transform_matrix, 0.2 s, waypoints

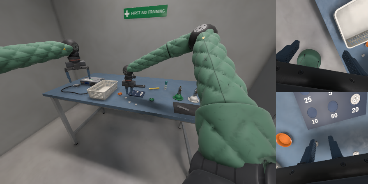R 788 -428 43, 0 0 -100, -82 -57 1, 32. L 894 -89 217, 0 0 -100, 0 -100 0, 110. Camera 138 -57 441, 72 -52 -46, -58 -81 0
right matrix: 0.572 -0.820 -0.004 0.788 -0.820 -0.572 -0.005 -0.428 0.002 0.006 -1.000 0.043; gripper: 0.032
left matrix: 1.000 0.000 -0.003 0.894 0.000 -1.000 0.002 -0.089 -0.003 -0.002 -1.000 0.217; gripper: 0.110

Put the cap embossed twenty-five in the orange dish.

right matrix: 0.573 -0.820 0.000 0.796 -0.820 -0.573 0.000 -0.401 0.000 0.000 -1.000 0.033
left matrix: 1.000 0.000 -0.001 0.894 0.000 -1.000 0.001 -0.091 -0.001 -0.001 -1.000 0.218
